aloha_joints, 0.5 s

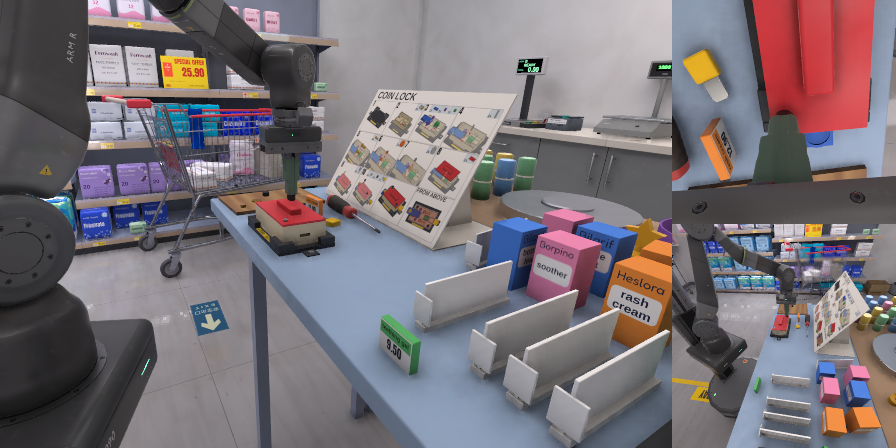R joints -51 27 89 0 64 -58, 395 314 75, 0 0 -100, -94 -33 0, 0. Torso joints 378. Base. Camera 370 -440 266, 14 93 -33, 99 -14 3
[-0.895, 0.477, 1.553, 0.001, 1.113, -1.012, 0.00, 0.378, 0.000, 0.000, 0.000]

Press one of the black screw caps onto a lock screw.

[-0.895, 0.498, 1.570, 0.002, 1.075, -1.013, 0.00, 0.378, 0.000, 0.000, 0.000]
